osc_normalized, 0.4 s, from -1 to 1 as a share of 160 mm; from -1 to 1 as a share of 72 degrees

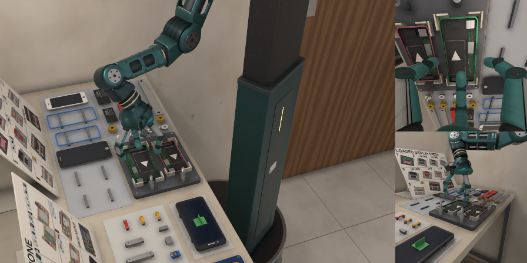R 99 382 64, 0 1 -100, 91 41 0, 68, tips 0 -58 153, 51 29 152, 9 -5 134. Base. Camera -661 1200 1030, 43 -64 -63, -82 -58 3

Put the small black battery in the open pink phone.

[0.004, 0.001, 0.017, -0.003, 0.000, -0.398, 0.09, 0.000, 0.000, 0.000, 0.000, 0.000, 0.000, 0.000, 0.000, 0.000, 0.000, 0.000, 0.000]
